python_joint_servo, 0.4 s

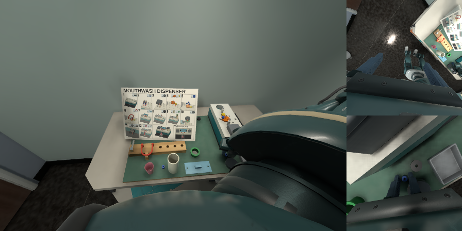R joints 61 100 -117 120 -139 42 -77, 203 -484 32, 11 -17 -98, -83 -56 0, 23. L joints -16 146 43 76 142 -110 26, 393 278 620, 0 0 -100, 0 -100 0, 110. Torso joints 486. Base. Head -35 42. Camera 98 -48 620, 61 -43 -67, -57 -82 0
right.servo_j([1.059, 1.746, -2.047, 2.092, -2.430, 0.729, -1.351])
right.gripper.move(0.023)
left.servo_j([-0.285, 2.553, 0.748, 1.331, 2.473, -1.917, 0.460])
left.gripper.move(0.110)
torso.move(0.486)
base.move(0.000, 0.000, 0.000)
head.move(-0.611, 0.733)

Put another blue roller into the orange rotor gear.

right.servo_j([1.057, 1.744, -2.050, 2.088, -2.434, 0.724, -1.347])
right.gripper.move(0.000)
head.move(-0.610, 0.732)
